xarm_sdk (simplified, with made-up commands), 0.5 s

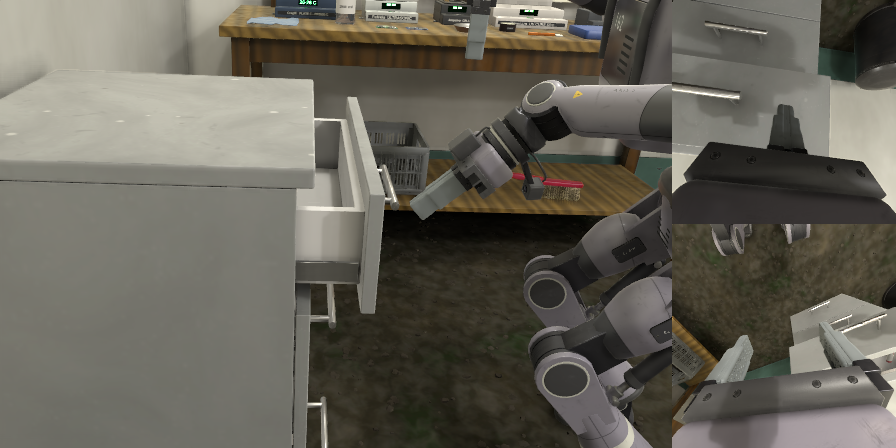R 399 57 247, 0 0 -100, 0 100 0, 94. L 443 408 79, 71 16 -69, -20 98 2, 0. Camera 413 1174 407, 18 -89 -43, -98 -22 5
right.set_servo_cartesian([399.1, 57.0, 246.6, 180.0, 0.0, -180.0])
right.set_gripper_position(850)
left.set_servo_cartesian([443.5, 407.8, 78.9, 178.6, 46.7, -169.4])
left.set_gripper_position(0)

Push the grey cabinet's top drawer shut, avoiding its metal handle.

right.set_servo_cartesian([399.2, 57.0, 246.4, 180.0, 0.0, -180.0])
left.set_servo_cartesian([480.9, 409.5, 53.5, 181.0, 60.0, -164.7])
